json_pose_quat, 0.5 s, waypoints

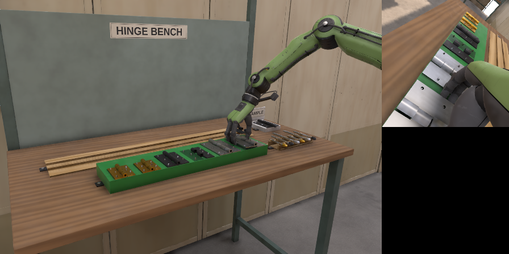R 526 -441 57, -7 -6 -100, 86 50 -9, 49, tips 15 14 124, 24 79 125, 6 78 125, -10 43 56. Base. Camera 743 630 431, -3 -96 -29, -100 2 2
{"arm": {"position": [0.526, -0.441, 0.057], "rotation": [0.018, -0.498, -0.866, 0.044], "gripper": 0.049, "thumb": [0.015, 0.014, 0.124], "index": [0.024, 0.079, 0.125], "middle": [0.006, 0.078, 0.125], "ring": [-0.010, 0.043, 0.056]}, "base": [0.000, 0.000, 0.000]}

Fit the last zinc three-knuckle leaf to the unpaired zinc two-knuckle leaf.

{"arm": {"position": [0.526, -0.442, 0.057], "gripper": 0.060, "thumb": [0.015, 0.009, 0.124], "index": [0.024, 0.085, 0.125], "middle": [0.006, 0.084, 0.125], "ring": [-0.010, 0.042, 0.057]}}
